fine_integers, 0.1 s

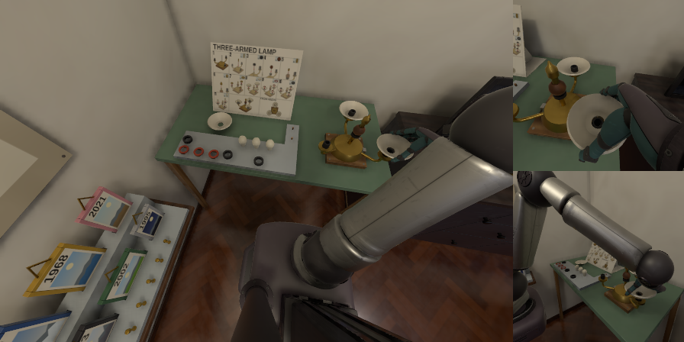R 470 -281 927, 15 50 -86, 98 -22 4, 96, tips 15 -19 119, 21 110 122, 4 108 125, -12 102 121, -28 101 104. Base. Camera 7 162 1427, 49 7 -87, 14 -99 0
47045,-28140,92676,-21449,-17418,-6349,9600,1531,-1889,11917,2090,10999,12245,373,10783,12499,-1211,10181,12145,-2814,10122,10402,0,0,0

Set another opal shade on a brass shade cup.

47042,-28093,91206,-21397,-17404,-6382,9600,1320,-883,12137,1991,10174,12550,465,10013,12603,-1127,9847,12222,-2809,10194,10350,-13,-9,-2
